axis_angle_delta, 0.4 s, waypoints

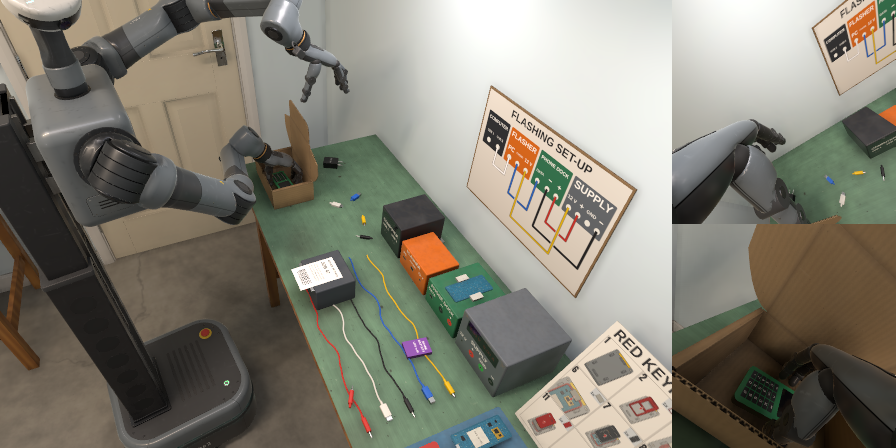R 544 151 26, 1 0 -100, 99 -14 1, 60, tips 17 7 124, 27 83 125, 6 84 125, -16 86 121. L 613 -32 410, 0 0 -100, -100 0 0, 96, tips 17 13 122, 29 -106 123, 6 -107 125, -18 -107 121. Base. Camera 83 -1023 990, 36 63 -68, 87 -50 0

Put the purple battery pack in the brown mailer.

right position: 0.0 0.0 0.8; gripper: 6.4; thumb: 0.0 -0.1 0.0; index: 0.1 0.3 0.0; middle: 0.0 0.3 0.0; ring: 0.0 0.1 0.0
left position: 0.0 0.0 0.0
base: 0.0 0.0 0.0
